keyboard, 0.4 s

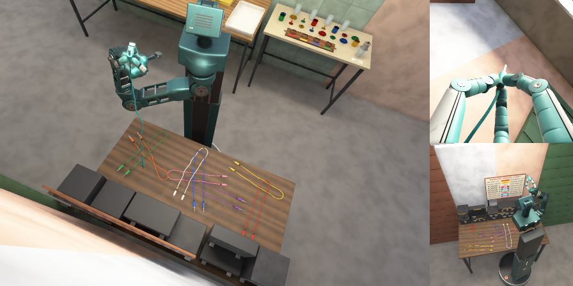R -197 487 528, 17 -77 -61, -81 -46 35, 8, tips 0 -13 151, 9 5 151, -12 7 152. Base. Camera 1374, 10 88 47, 99 -11 0

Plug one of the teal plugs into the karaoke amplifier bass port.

> x8
